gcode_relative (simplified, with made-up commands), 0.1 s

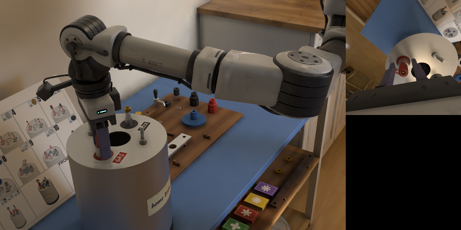R 654 393 282, 0 0 -100, 72 -70 0, 43. Base. Camera 215 1001 776, 36 -78 -51, -92 -39 -5

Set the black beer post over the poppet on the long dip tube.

G91 G1 X1.3 Y-5.1 Z15.1 A0.0 B0.0 C0.2 S43.2
